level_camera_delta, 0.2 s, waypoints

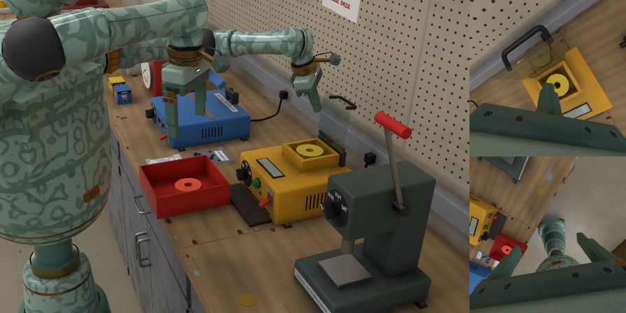R -87 436 1001, 0 100 0, -38 0 -92, 110. L 246 581 1442, 35 93 12, -34 25 -91, 0. Camera 861, 1 46 89, 100 -2 0

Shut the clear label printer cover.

R500500500500500500500 L520470509507499483501
